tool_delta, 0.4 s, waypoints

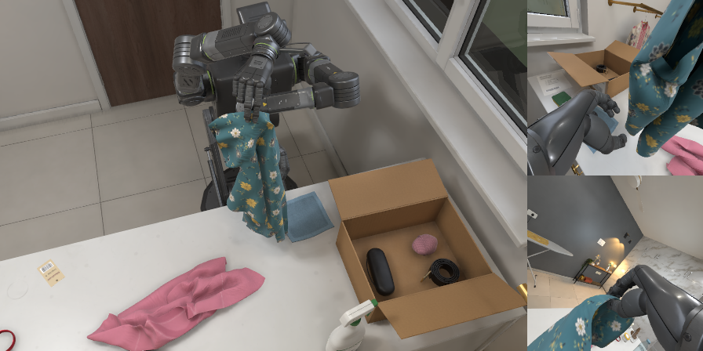R -24 805 787, -19 79 -58, -24 -61 -75, 0, tips 14 37 125, 24 50 126, 7 51 127, -10 43 56, -22 42 51. L 21 1176 891, -17 71 -69, -97 0 23, 42, tips 15 -19 124, 24 -75 125, 6 -75 125, -10 -40 66, -22 -39 59. Camera 1401, 0 80 61, 100 0 0

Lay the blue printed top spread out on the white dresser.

R500500500500500500500t508547472i493478488m496476483r500500500l501499500 L533482531500500500501t500500500i500500500m500500500r500500501l501500500
